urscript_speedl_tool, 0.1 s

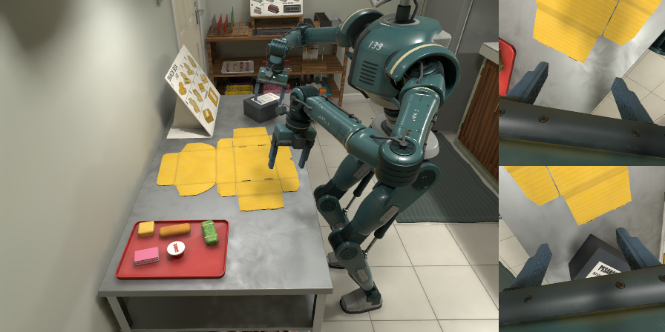R 54 591 1276, -20 98 3, -98 -20 8, 89. L 89 589 825, -20 98 -5, 95 21 25, 87. Base. Camera 1533, -2 58 81, 100 4 0

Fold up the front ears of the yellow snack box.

speedl(in_tool([0.016, -0.056, 0.096, -0.03, -0.04, 0.09]), a=5) # right
rq_move(142) # right
speedl(in_tool([0.003, 0.047, 0.109, -0.02, -0.04, 0.08]), a=5) # left
rq_move(147) # left
set_base([0.000, 0.000, 0.00])
